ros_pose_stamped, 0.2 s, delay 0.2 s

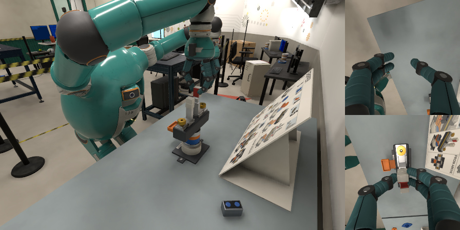R 499 -110 239, 2 -2 -100, 98 -20 2, 15, tips 0 -16 146, 12 16 147, -12 16 147. L 436 299 163, 1 0 -100, 89 -46 1, 32, tips 0 25 146, 12 -24 146, -12 -25 146. Base. Camera 652 -602 433, -38 78 -50, 90 43 -2
right_pose: {position: {x: 0.4986, y: -0.1103, z: 0.2390}, orientation: {x: 0.774, y: 0.633, z: 0.000, w: 0.015}}
right_gripper: {position: 0.0154}
right_thumb: {thumb_x: 0.0000, thumb_y: -0.0164, thumb_z: 0.1455}
right_index: {index_x: 0.0115, index_y: 0.0165, index_z: 0.1468}
right_middle: {middle_x: -0.0115, middle_y: 0.0157, middle_z: 0.1467}
left_pose: {position: {x: 0.4359, y: 0.2987, z: 0.1631}, orientation: {x: 0.855, y: 0.519, z: 0.002, w: 0.003}}
left_gripper: {position: 0.0325}
left_thumb: {thumb_x: 0.0000, thumb_y: 0.0251, thumb_z: 0.1455}
left_index: {index_x: 0.0115, index_y: -0.0244, index_z: 0.1464}
left_middle: {middle_x: -0.0115, middle_y: -0.0246, middle_z: 0.1464}
base: {forward: 0.0000, left: 0.0000, turn_left: 0.000}

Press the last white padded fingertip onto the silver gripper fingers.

right_pose: {position: {x: 0.4992, y: -0.1109, z: 0.2369}, orientation: {x: 0.774, y: 0.633, z: 0.000, w: 0.016}}
right_gripper: {position: 0.0010}
right_thumb: {thumb_x: 0.0000, thumb_y: 0.0001, thumb_z: 0.1387}
right_index: {index_x: 0.0115, index_y: 0.0027, index_z: 0.1419}
right_middle: {middle_x: -0.0115, middle_y: 0.0040, middle_z: 0.1419}
left_pose: {position: {x: 0.4358, y: 0.2988, z: 0.1632}, orientation: {x: 0.855, y: 0.519, z: 0.002, w: 0.003}}
left_gripper: {position: 0.0332}
left_thumb: {thumb_x: 0.0000, thumb_y: 0.0248, thumb_z: 0.1454}
left_index: {index_x: 0.0115, index_y: -0.0245, index_z: 0.1461}
left_middle: {middle_x: -0.0115, middle_y: -0.0254, middle_z: 0.1466}
